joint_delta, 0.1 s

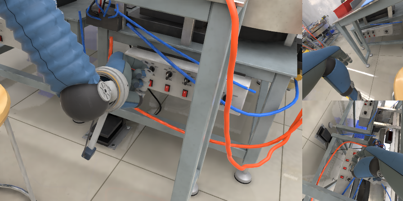R joints 72 7 -26 88 29 71 -43, 523 -770 400, 14 -92 -38, 99 15 0, 0, tips 56 124 151, 50 176 193, 9 64 103, -18 60 95. L joints 104 -7 34 91 54 43 -54, 691 -42 530, 0 0 -100, -100 0 0, 154, tips 26 17 196, 37 -167 198, 7 -168 200, -22 -169 194. Torso joints 69. Camera -77 -464 816, 75 -37 -55, -38 -92 10

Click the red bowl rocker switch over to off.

R454505492423540503446500t500501500i500500500m500500500r500500499 L499500500499502498498500
